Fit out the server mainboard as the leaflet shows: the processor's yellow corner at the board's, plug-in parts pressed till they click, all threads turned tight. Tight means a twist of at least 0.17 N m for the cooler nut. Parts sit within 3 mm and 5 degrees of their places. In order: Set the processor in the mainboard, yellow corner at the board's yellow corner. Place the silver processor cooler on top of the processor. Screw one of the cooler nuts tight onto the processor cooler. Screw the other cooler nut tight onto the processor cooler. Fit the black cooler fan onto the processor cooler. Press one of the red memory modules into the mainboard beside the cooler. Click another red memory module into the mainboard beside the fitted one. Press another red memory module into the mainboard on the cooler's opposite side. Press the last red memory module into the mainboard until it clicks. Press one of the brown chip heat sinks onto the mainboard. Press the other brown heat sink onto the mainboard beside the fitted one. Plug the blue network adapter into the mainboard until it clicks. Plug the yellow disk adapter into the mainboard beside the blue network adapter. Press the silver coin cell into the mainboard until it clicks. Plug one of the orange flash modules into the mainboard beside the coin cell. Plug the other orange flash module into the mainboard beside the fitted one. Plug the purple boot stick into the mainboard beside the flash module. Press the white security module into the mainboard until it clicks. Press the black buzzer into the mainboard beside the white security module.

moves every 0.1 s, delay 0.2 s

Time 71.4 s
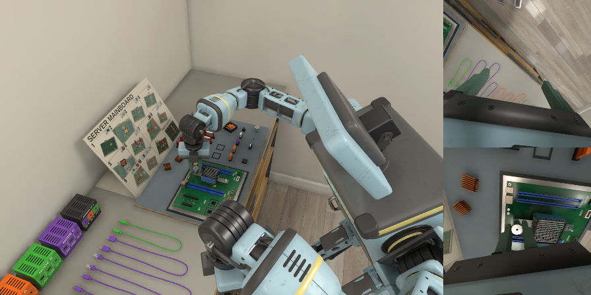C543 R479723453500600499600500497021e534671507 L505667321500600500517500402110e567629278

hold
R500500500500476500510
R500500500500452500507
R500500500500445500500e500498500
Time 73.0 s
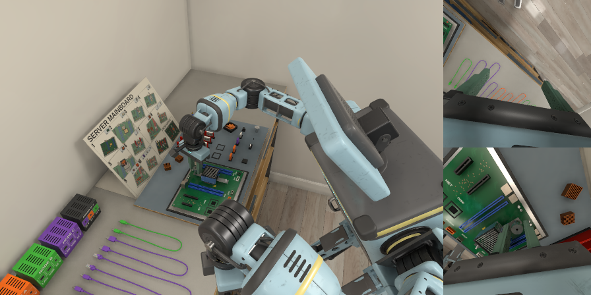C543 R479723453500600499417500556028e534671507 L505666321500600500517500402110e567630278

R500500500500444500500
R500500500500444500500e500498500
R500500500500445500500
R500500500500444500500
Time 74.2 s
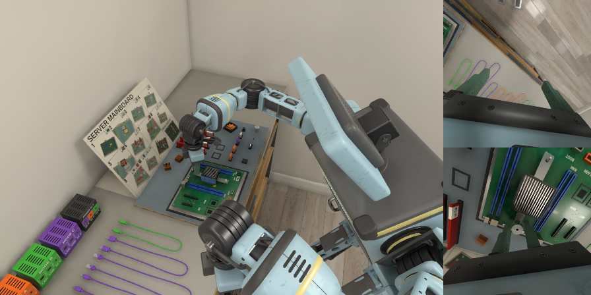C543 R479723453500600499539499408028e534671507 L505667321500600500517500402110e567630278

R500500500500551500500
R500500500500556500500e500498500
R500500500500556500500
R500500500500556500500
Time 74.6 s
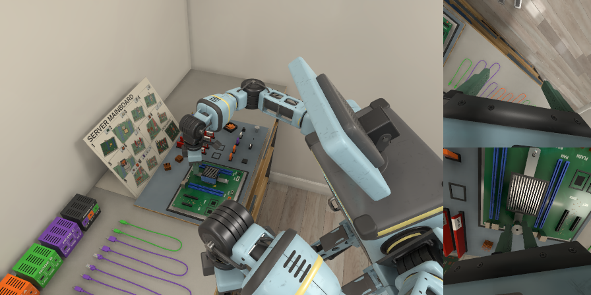C543 R479723453500600499500499400021e534672507 L505667321500600500517500402110e567629278

R500500500500556500500
R500500500500556499500e500498500
R500500500500557499500
R500500501500556500500
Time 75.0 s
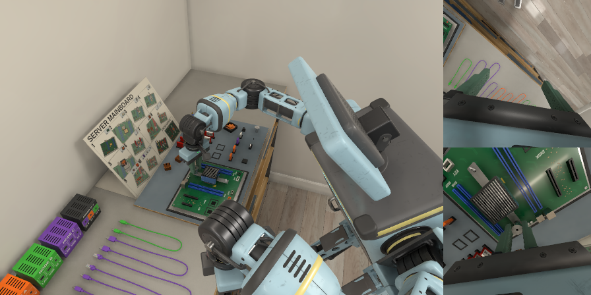C543 R479723453500600499432499427021e534671507 L505667321500600500517500402110e567629278

R500500501500555500500
R500500501500556499500e500498500
R500500500500557499500
R500500500500556499500
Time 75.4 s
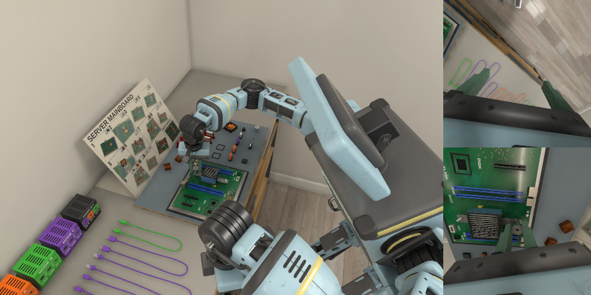C543 R479723453500600499401500514021e534671507 L505667321500600500518500402110e567629278

R500500501500555499500
R500500501500556499500
R500500500500556499500e500497500
R500500500500556500500
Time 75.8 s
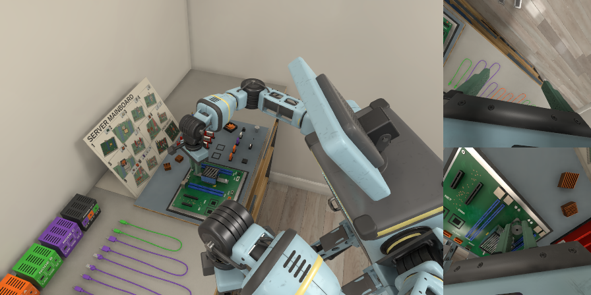C543 R479723453500600499446501584021e534671507 L505667321500600500517500402110e567629278

R500500500500556500500
R500500500500556500500
R500500500500556500500
R500500500500556500500e500499500
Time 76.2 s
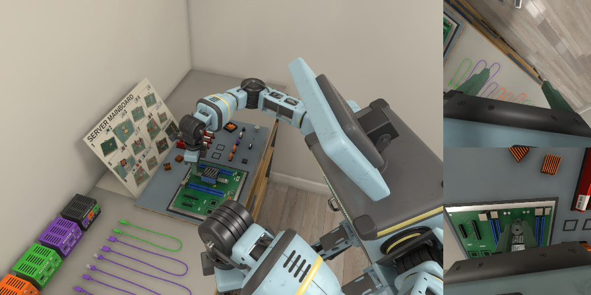C543 R479723453500600499528501596021e534671507 L505667321500600500517500402110e567630278

R500500500500556500500
R500500500500557500500
R500500500500556500500e500498500
R500500500500541500500
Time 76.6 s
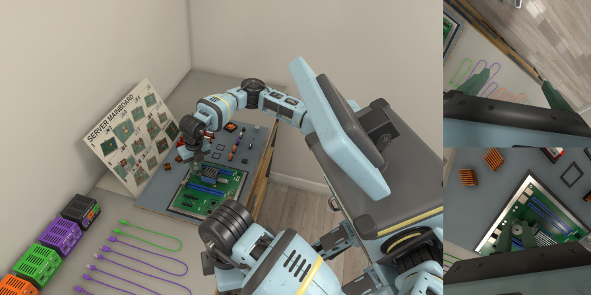C543 R479723453500600499591501541021e534671507 L505667321500600500517500402110e567629278

R500500500500518500500
hold
hold
R500500500500476500510
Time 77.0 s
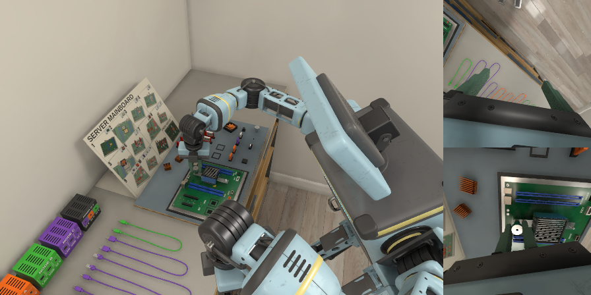C543 R479723453500600499600500495021e534671507 L505667321500600500517500402110e567629278

R500499500500453500507
R500499500500445500500
R500500500500444500500e500498500
R500500500500444500500
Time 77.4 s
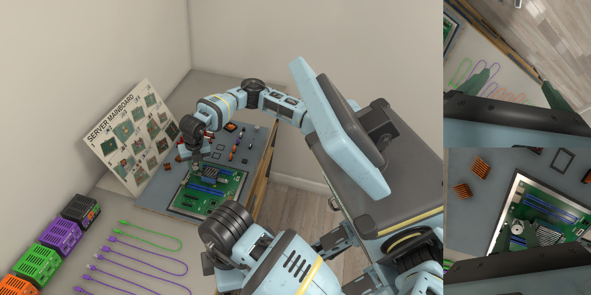C543 R479723453500600499596500529028e534671507 L505667321500600500517500402110e567629278

R500500500500444500500
R500501500500444500500
R500500500499444500500
R500499500500444500500e500498500
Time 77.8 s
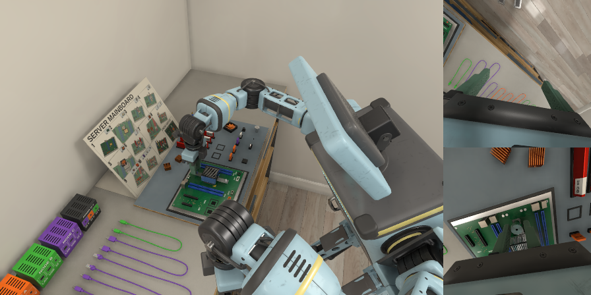C543 R479723453500600499530501595028e534671507 L505667321500600500517500402110e567629278

R500500500500444500500
R500500499500444500500
R500500500500444500500
R500500500499444500500e501498501
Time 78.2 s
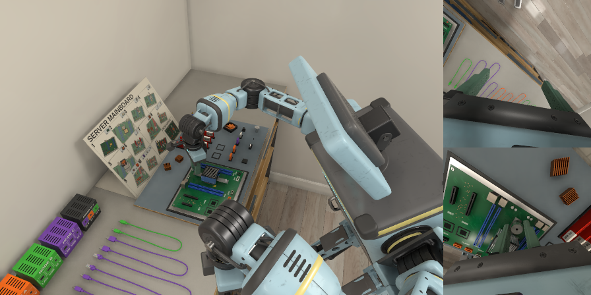C543 R479723453500600499448501585028e534671507 L505667321500600500517500402110e567629278

R500500500499444500500
R500500500500444501500
R500500500500444501500
R500500500500444500500
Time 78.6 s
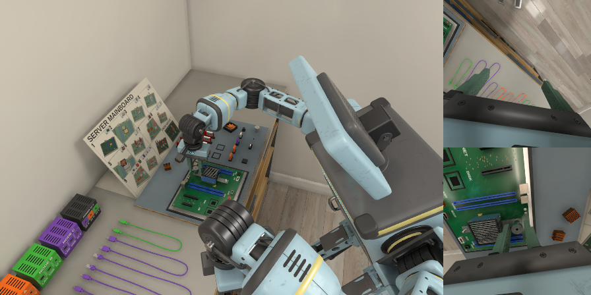C543 R479723453500600498401500517028e534671507 L505667321500600500517500402110e567629278

R500500500500444500500e500498500
R500500500500443500500
R500500500500444500500
R500500500500445500500
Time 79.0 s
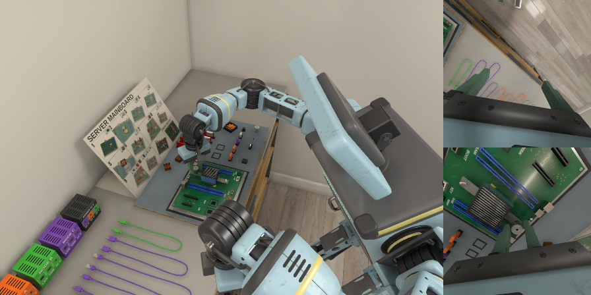C543 R479723453500600499423499436028e534671507 L505667321500600500517500402110e567629278

R500500500500444500500
R500500500500443500500e500497500
R500500500500444500500
R500500500500448500483
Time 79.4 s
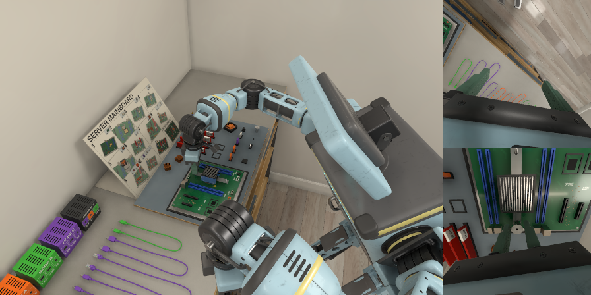C543 R479723453500600499487499401028e534672507 L505667321500600500517500402110e567629278

R500500500500483500500
R500500500500527500500
R500500500500551500500
R500500500500556500500e500497500
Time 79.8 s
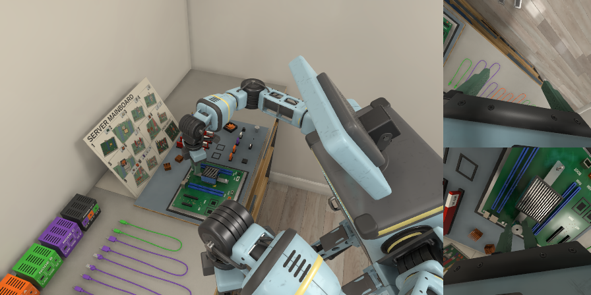C543 R479723453500600499546499411021e534671507 L505667321500600500517500402110e567629278

R500500500500556500500
R500500500500556500500
R500500500500556500500
R500500500500555500500
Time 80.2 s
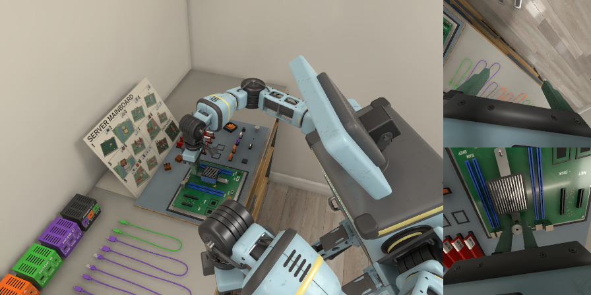C543 R479723453500600499458499409021e534671507 L505667321500600500517500402110e567629278

R500500500500556500500e500497500
R500500500500557500500
R500500500500556499500
R500500500500556499500
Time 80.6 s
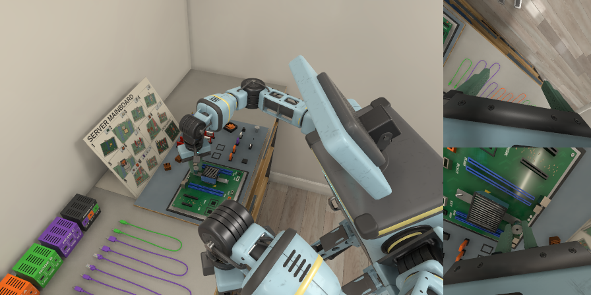C543 R479723453500600499404499472021e534671507 L505667321500600500517500402110e567629278

R500500500500555499500
R500500500500556499500e500497500
R500500500500556500500
R500500500500556500500
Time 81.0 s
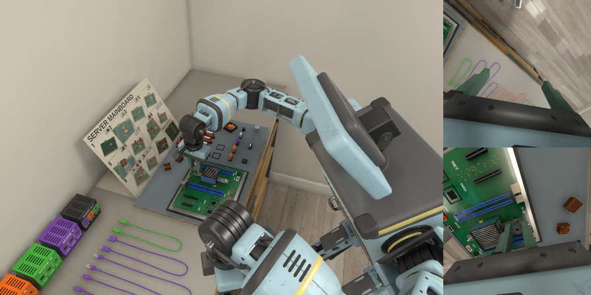C543 R479723453500600499416500554021e534671507 L505667321500600500517500402110e567629278

R500500500500556499500
R500500500500555500500
R500500500500556500500e500498500
R500500500500556500500
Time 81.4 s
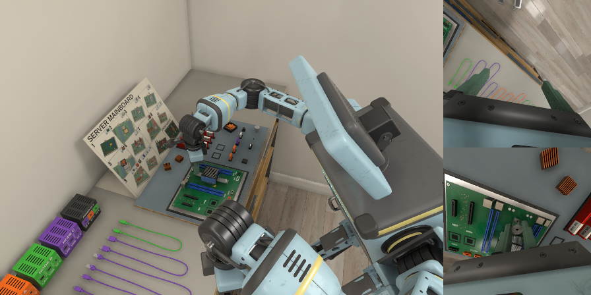C543 R479723453500600499475501597021e534671507 L505667321500600500517500402110e567629278

R500500500500556500500
R500500500500556500500
R500500500500556500500e501498501
R500500500500555500500
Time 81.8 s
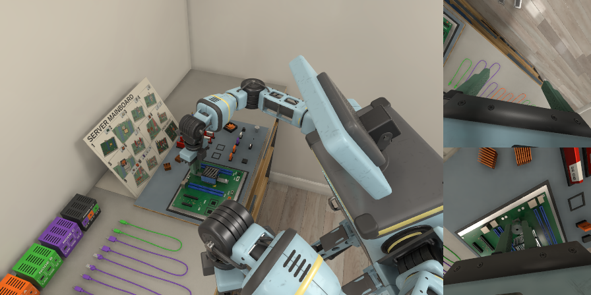C543 R479723453500600499566501575021e534671507 L505667321500600500517500402110e567629278

R500500500500556500500
R500500500500541500500
R500500500500518500500
R500500500500504500500
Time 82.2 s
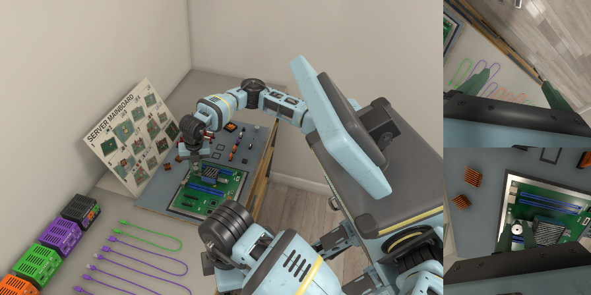C543 R479723453500600499600500503021e534671507 L505667321500600500517500402110e567629278

hold
R500500500500500500510
R500500500500485500507
R500500500500462500500e499497499
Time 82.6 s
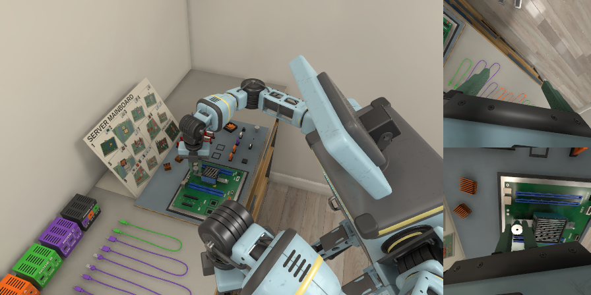C543 R479723453500600499600500495022e534671507 L505667321500600500517500402110e567629278

R500500500500448500500
R500500500500445500500
R500500500500444500500
R500500500500444500500
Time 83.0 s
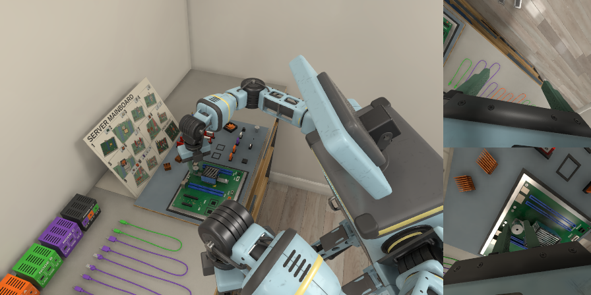C543 R479723453500600499586501551028e534671507 L505667321500600500517500402110e567629278

R500500500500444500500e501498501
R500500500500444500500
R500500500500444500500
R500500500499444500500
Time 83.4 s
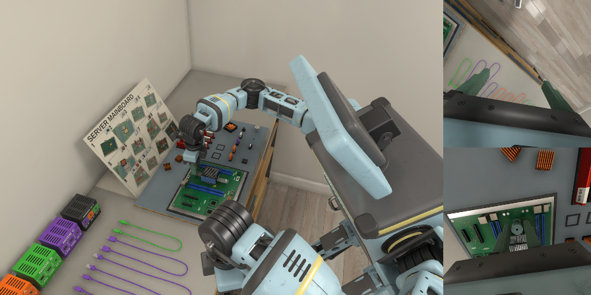C543 R479723453500600499528501596028e534671507 L505667321500600500517500402110e567629278

R500500500499444500500
R500500500500444500500e500498500
R500500500500444501500
R500500500500445500500
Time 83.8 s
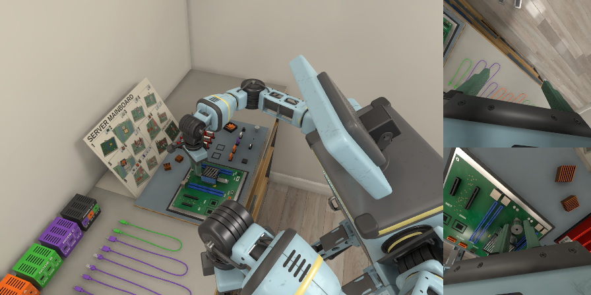C543 R479723453500600498437501578028e534671507 L505667321500600500517500402110e567629278

R500500500500445500500
R500500500500444500500
R500500500500444500500e500497500
R500500500500444500500
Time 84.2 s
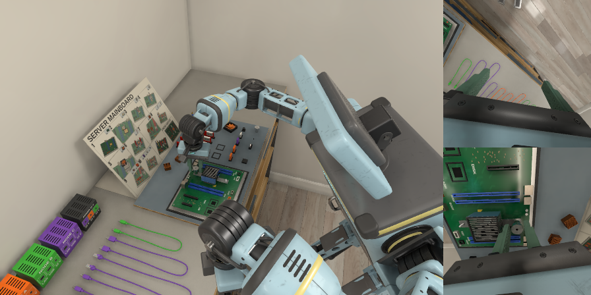C543 R479723453500600499401500515028e534671507 L505667321500600500517500402110e567629278

R500500500500444500500
R500500500500444500500
R500500500500444500500
R500500500500445500500
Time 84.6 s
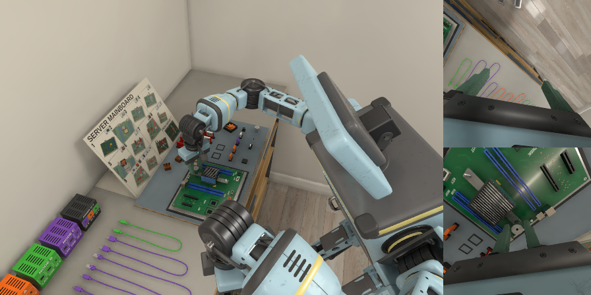C543 R479723453500600499432499427028e534671507 L505667321500600500517500402110e567629278

R500500500499444500500e500497501
R500500500499469500483
R500499500500515500500
R499498500501547500500
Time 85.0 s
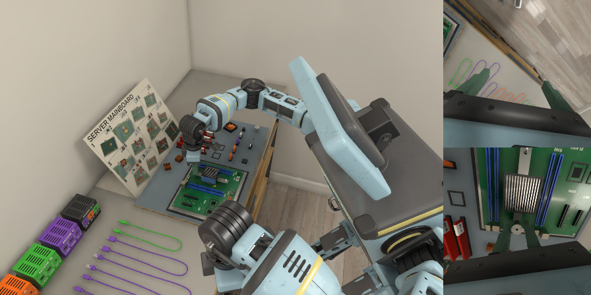C543 R479723453500600498505498400028e534671507 L505667321501600500518500402110e567629278

R499499500501556500500
R499499500500557500500
R500499501500557500500e501497501
R500498501501557500500
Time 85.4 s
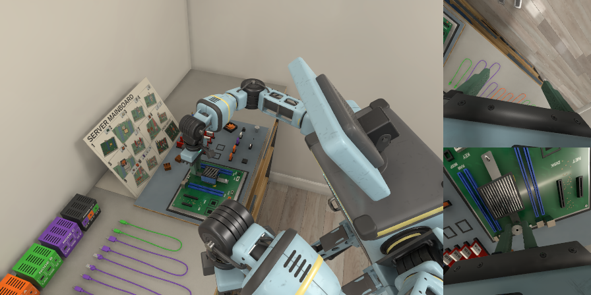C543 R479723453500600499452499412021e534671507 L505666321500600500517500402110e567630278

R500498501501557500500
R500498501500557500500
R500498501500557500500
R500498501500557499500e500497500
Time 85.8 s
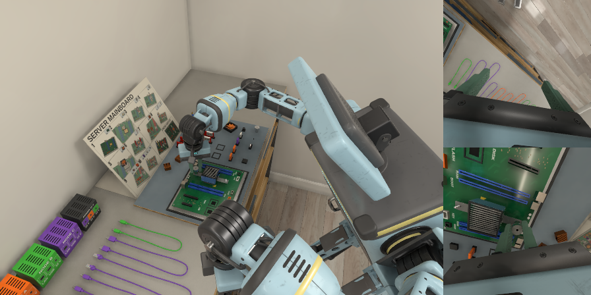C543 R479723453500600498400500491021e534671507 L505667321500600500517500402110e567629278

R500498501500557499500
R500498501500557499500
R500498501500557499500
R500498501500557499500
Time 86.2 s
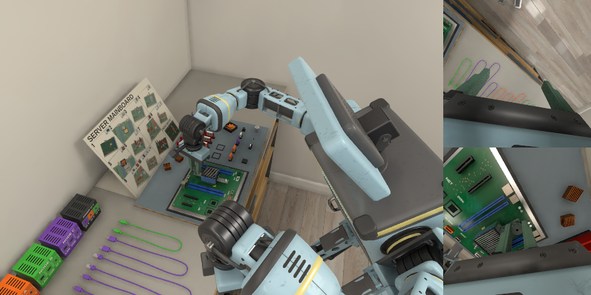C543 R479723453500600498428501570021e534671507 L505667321500600500517500402110e567629278

R500498500500556499500e500497500
R501498500500556499500
R501498500500557500500
R501498500500557500500
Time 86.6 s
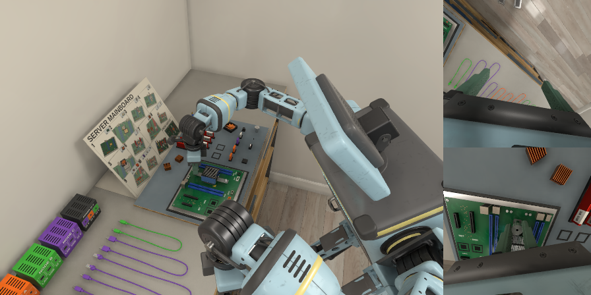C543 R478724453500600499507501600021e534671507 L505667321500600500517500402110e567629278

R500498500500557499500e499497499
R500498500500556499500
R500498500500557500500
R500498500500552500500
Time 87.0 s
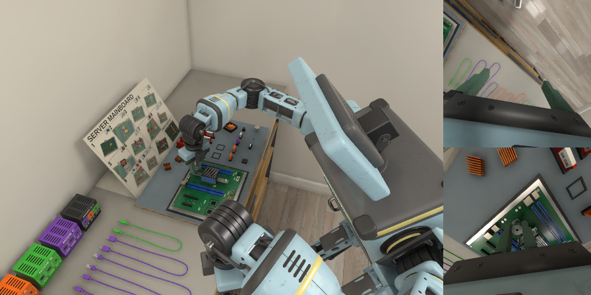C543 R479724453500600499580501560021e534671507 L505667321500600500517500402110e567629278

R500498500500542500500
R500498500500532500500
R500498500500524500500
R500498500500516500500e500497500
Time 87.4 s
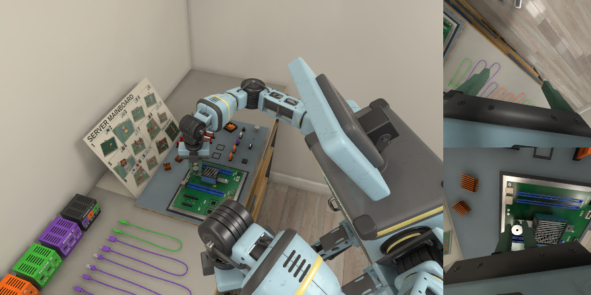C543 R479723453500600499600500495021e534671507 L505667321500600500517500402110e567629278

hold
hold
hold
hold
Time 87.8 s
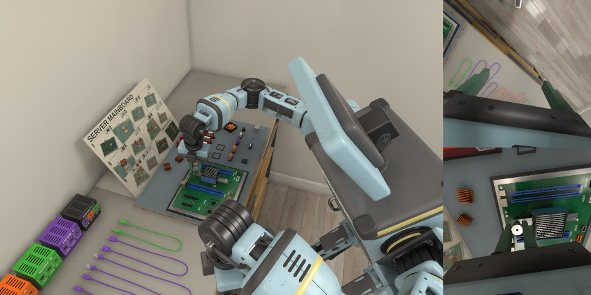C543 R479723453500600499597500477021e534671507 L505667321500600500517500402110e567629278

hold
R500497500
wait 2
R500497499500508500500
R500498499500514500500
R500498500500510500500
hold
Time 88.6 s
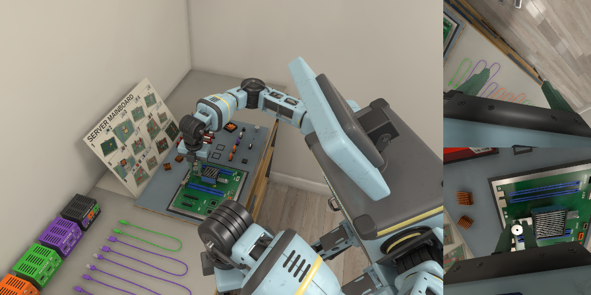C543 R479723453500600499595500470022e534671507 L505667321500600500517500402110e567629278

R500498500
hold
R500498500500501500510
R500498500500501500507
R501498500
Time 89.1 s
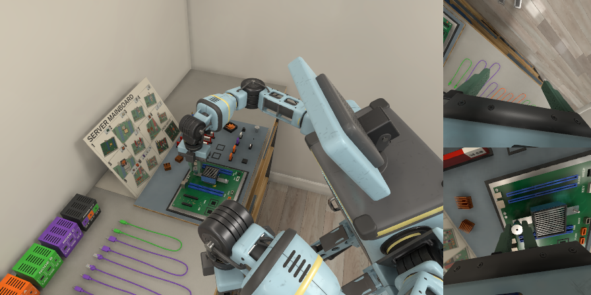C543 R479723453500600499594500465021e534671507 L505667321500600500517500402110e567629278

R501491501500499500500
R503482503500496500500
R509476509500491500500
R516475517500485500508
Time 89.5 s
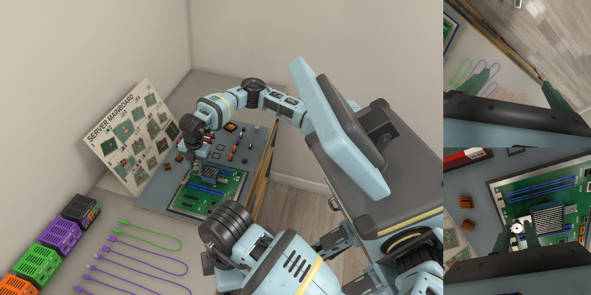C543 R479721453500600499594500465028e534670507 L505667321500600500517500402110e567629278

R524484527500474500500
R530494534500464500500
R533499536500459499500e536500529
R534500536500456499500e541500528
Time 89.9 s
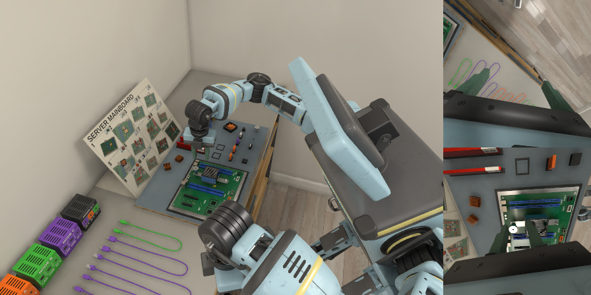C543 R486712460499600499599501489036e541668514 L505667321500600500517500402110e567629278

R533500535500455500500
R532500536500455500500
R533501536501454500500
R533500535501455500500
